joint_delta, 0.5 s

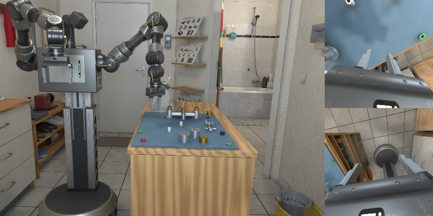R joints 141 -12 -121 91 -44 48 -161, 453 61 1144, 0 0 -100, 0 -100 0, 110. L joints -9 135 -40 133 -27 7 -16, 254 540 976, -1 0 -100, 64 -77 0, 45. Torso joints 733. Base. Camera 1725 524 1292, -98 4 -21, 3 100 3

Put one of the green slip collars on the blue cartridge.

R499501500500500500500500 L263496815415451506656500 B500500500
